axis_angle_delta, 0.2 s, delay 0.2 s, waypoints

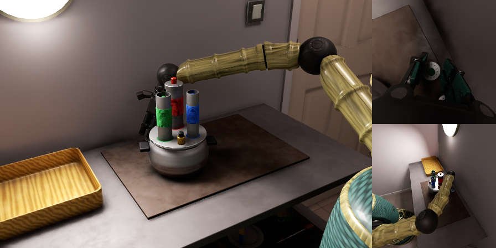R 956 -53 63, 31 22 -93, 57 -82 0, 40. Base. Camera -68 653 702, 67 -59 -45, -66 -75 -2

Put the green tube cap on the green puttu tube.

position: 0.0 0.1 -0.9; rotation: 0.97 -0.23 -0.07 0.1
base: 0.0 0.0 0.0
